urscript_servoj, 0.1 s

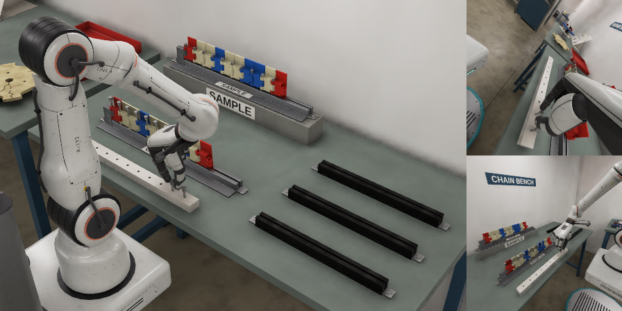R joints 6 -5 142 36 59 -144, 394 100 65, 10 -1 -100, 11 99 0, 7, tips 22 45 177, 23 85 179, 9 62 106, -14 57 94, -30 55 85. Torso joints 516. Base. Camera -471 -874 1097, 60 53 -60, 65 -76 -2
servoj([0.1035, -0.0846, 2.4803, 0.6230, 1.0240, -2.5148])
rq_move(241)
set_thumb([0.022, 0.045, 0.177])
set_index([0.023, 0.085, 0.179])
set_middle([0.009, 0.062, 0.106])
set_ring([-0.014, 0.057, 0.094])
set_little([-0.030, 0.055, 0.085])
set_torso([0.516])
set_base([0.000, 0.000, 0.0000])

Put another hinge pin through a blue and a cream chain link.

servoj([0.1016, -0.0791, 2.4811, 0.6310, 1.0176, -2.5194])
rq_move(253)
set_thumb([0.021, 0.049, 0.177])
set_index([0.023, 0.078, 0.179])
set_ring([-0.014, 0.058, 0.093])
set_little([-0.030, 0.055, 0.084])
set_base([0.000, 0.000, 0.0005])
